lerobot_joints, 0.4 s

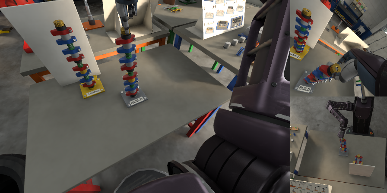R joints 143 40 -125 101 94 -72 67, 524 -179 1084, 0 0 -100, 97 -23 0, 13, tips 11 21 104, 13 56 105, 6 38 52, -9 36 47, -18 35 42. Torso joints 551. Base. Head -28 52. Camera 117 -37 1265, 54 -29 -79, -47 -88 0
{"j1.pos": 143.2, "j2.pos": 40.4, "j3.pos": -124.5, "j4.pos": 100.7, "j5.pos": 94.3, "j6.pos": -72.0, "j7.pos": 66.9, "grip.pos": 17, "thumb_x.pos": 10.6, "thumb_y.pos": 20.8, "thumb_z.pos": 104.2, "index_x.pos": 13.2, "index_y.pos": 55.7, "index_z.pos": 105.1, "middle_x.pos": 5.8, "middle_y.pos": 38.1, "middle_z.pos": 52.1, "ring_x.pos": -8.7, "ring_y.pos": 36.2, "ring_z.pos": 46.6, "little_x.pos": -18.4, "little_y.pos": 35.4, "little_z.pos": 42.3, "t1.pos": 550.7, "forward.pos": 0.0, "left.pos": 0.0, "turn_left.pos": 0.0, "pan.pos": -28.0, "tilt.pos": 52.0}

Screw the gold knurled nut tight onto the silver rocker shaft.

{"j1.pos": 145.2, "j2.pos": 40.0, "j3.pos": -122.5, "j4.pos": 98.2, "j5.pos": 97.3, "j6.pos": -74.9, "j7.pos": 64.8, "grip.pos": 45, "thumb_x.pos": 11.7, "thumb_y.pos": 2.5, "thumb_z.pos": 103.5, "index_x.pos": 14.6, "index_y.pos": 75.2, "index_z.pos": 105.2, "middle_x.pos": 5.8, "middle_y.pos": 37.1, "middle_z.pos": 56.6, "ring_x.pos": -8.7, "ring_y.pos": 35.2, "ring_z.pos": 49.6, "little_x.pos": -18.3, "little_y.pos": 34.4, "little_z.pos": 44.8, "t1.pos": 550.7, "forward.pos": 0.1, "left.pos": 0.0, "turn_left.pos": 0.0, "pan.pos": -28.0, "tilt.pos": 52.0}
